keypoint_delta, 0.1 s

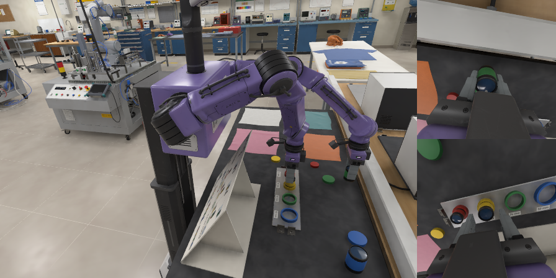R 284 632 774, 0 100 0, -32 0 -95, 56. L 531 648 786, 0 100 0, -32 0 -95, 41. Base. Camera 1502, -4 50 87, 100 7 0

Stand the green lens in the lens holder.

R508472468504501515494501487 L477479493502500505498500494 B500500500
